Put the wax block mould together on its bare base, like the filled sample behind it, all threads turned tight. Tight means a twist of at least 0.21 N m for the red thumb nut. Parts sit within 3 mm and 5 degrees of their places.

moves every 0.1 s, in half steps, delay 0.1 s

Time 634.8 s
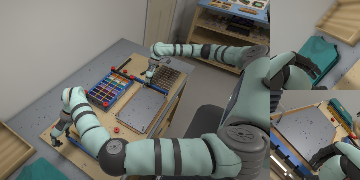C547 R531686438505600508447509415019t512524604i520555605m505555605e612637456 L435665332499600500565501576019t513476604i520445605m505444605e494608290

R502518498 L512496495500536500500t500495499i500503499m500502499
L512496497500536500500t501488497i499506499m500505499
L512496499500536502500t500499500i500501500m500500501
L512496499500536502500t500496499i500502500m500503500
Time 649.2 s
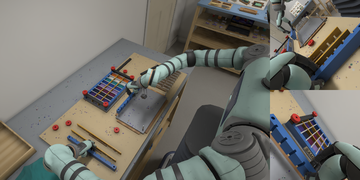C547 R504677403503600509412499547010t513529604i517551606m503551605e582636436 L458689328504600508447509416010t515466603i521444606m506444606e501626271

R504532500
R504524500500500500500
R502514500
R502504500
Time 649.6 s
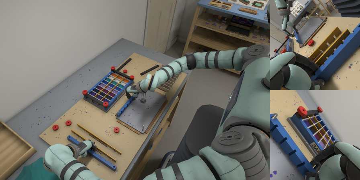C547 R503684403504600509412499547010t513529604i517551606m503551605e582639435 L458689328504600508447509416010t515466603i521444606m506444606e501626271

hold
hold
Rt500493500i500505500m500506500
Rt499487500i500509500m500511500
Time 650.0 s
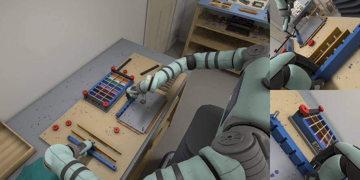C547 R503685403504600509412499547011t513528604i517552606m503552605e582639435 L458689328504600508447509416010t515466603i521444606m506444606e501626271

Rt499483498i500509499m500510499
R504498502t500492500i500505500m500504500
Rt500501500i500499500m500498500
Rt500506501
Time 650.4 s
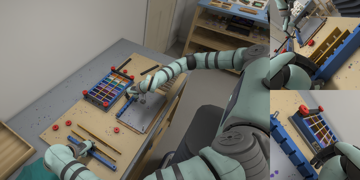C547 R503685403504600509412499547031t513516604i517559605m503560605e583639435 L458689328504600508447509416010t515466603i521444606m506444606e501626271

Rm500497501
hold
Rm500499500
hold
hold
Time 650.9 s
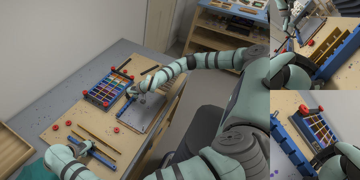C547 R503685403504600509412499547024t513521604i517557605m503557605e583639435 L458689328504600508447509416010t515466603i521444606m506444606e501626271

R508474505500494500500 L504492500
R515452511498486500500 L504484500
R527460518498476500500 L508454505500496500500
R534478525498468500500e536478551 L515426509502492500500
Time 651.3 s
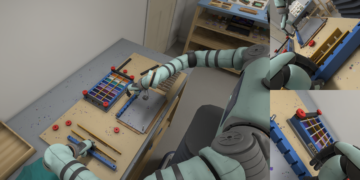C547 R507678406503600508406500534024t513521604i517557605m503557605e586636441 L459683329504600508448509415010t515466603i521444606m506444606e501624269

R538490527498466498500 L533418520502484500500
R540496529498466498500 L548424531502476500500
R538500529496464500500 L557446538504470500500
R536500527496464500500 L563468543504466500500
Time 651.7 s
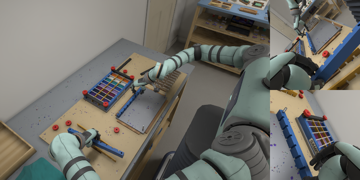C547 R514677411501600507401501511024t513521604i517557605m503557605e597633451 L467670334502600510463510408010t515466603i521444606m506444606e504616257

R536500527498464498500 L565482545504464500500
R536500529498464498500 L565492545504464500500
R538500529496466498500 L565498545504466500500
R538500529496466498500 L565498545504466500500
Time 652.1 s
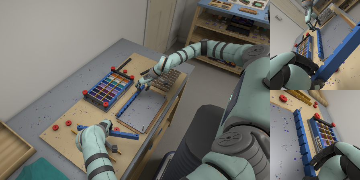C547 R522678417501600506401502483024t513521604i517557605m503557605e607629458 L481669344498599511489511401010t515466603i521444606m506444606e507612252

R538500529498464500500 L567496547504466500500
R538500529498464500500 L567494547504466500500
R536500529498464498500 L567496545504466500500
R536500527498464498500 L565496545504466500500e496560524
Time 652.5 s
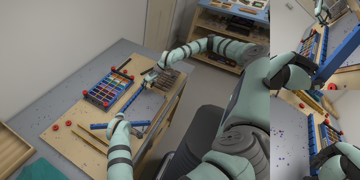C547 R530679424500600504410502457024t513521604i517557605m503557605e616624463 L496669354495599513514513402010t515466603i522444606m506444606e506613254

R536498527498464498500 L563494547506464500500
R536500529498464498500 L563494547506464502500
R536500529498466500500 L563494545504464502500
R536500527496464500500 L563496545504464500500
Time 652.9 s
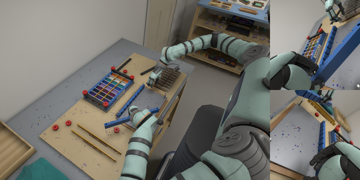C547 R537679430500600502424501435024t513521604i517557605m503557605e623621465 L509669364490599514540517410010t515466603i522444606m506444606e505630264

R536500527498464498500 L563496545504464500500
R534500526498466498500 L563496545504464500500
R529508520498472500500 L563496545502464502500
R521518512498480500500 L565498545502466502500
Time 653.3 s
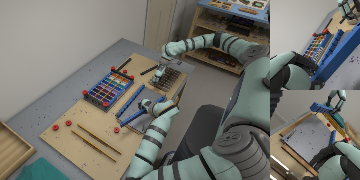C547 R545680435500600500443500418024t513521604i517557605m503557605e626622465 L523668374486598513563519425010t515466603i522444606m506444606e510649286

R512512505500490500500 L565498543502466500500
R504502500 L561500540502466500500
L548512531502474502500
L533524520502482502500e542522533
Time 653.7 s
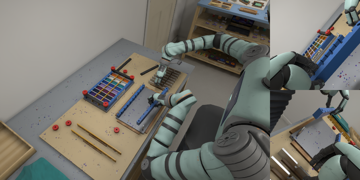C547 R546682436500600500447500415024t513521604i517557605m503557605e627623465 L536670384483598512580521444010t515466603i522444606m506444606e529665305

L518516507
L504504498
hold
hold
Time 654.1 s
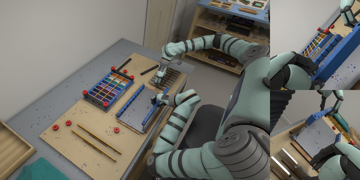C547 R546682436500600500447500415024t513521604i517557605m503557605e626623465 L537672384482598511581521445010t515466603i522444606m506444606e531665307

hold
hold
L500496496
R500498496 L496498494
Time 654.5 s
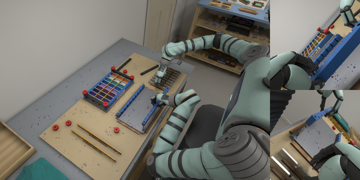C547 R546682436500600500447500415024t513521604i517557605m503557605e627623465 L537672384482598511581521445010t515466603i522444606m506444606e531665307

hold
R500496496
hold
L502496498
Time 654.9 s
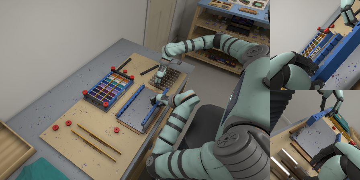C547 R546682436500600500447500415024t513521604i517557605m503557605e626623465 L537673384482598511581521445010t515466603i522444606m506444606e530665306

Rt500503500i503496500m502497500
Rt500505500i503495500m502496500
Ri502495500m502496500
Rt500504500m501497500
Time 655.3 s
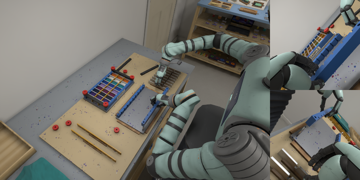C547 R546682436500600500447500415016t513524604i520553606m505553605e626623465 L537673384482598511581521445010t515466603i522444606m506444606e530665306

Rt500504499i500497499m500498499
Rt500499500i500499500m500499500
R500500496t500502500i500498500m500499500
R500512498t501508498i499496499m500496499
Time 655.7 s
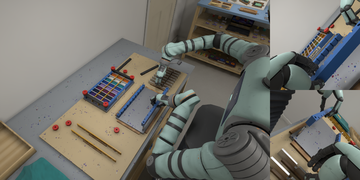C547 R546683436500600500447500415012t513526604i520551605m505551605e626623465 L537673384482598511581521445010t515466603i522444606m506444606e530665306

R500522498t500499500i500501500m500500501
R500520498t499499500i500502500
R500512498t499497501
R502504498m500501500
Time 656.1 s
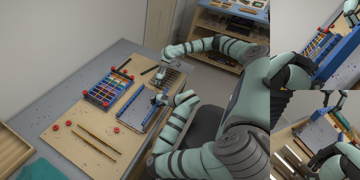C547 R546687436500600500447500415011t513528604i520551605m505551606e626626464 L537673384482598511581521445010t515466603i522444606m506444606e530665306

hold
hold
Rt500501500m500498499
Rt500505500i500496500m500494500
Rm500495500
